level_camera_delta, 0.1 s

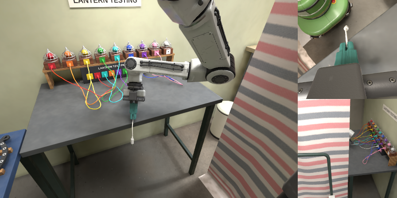R -67 468 545, -5 86 -50, -100 0 9, 3. Base. Camera 1309, 1 56 83, 100 -1 0

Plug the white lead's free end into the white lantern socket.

R500500500500500500497 B500500500
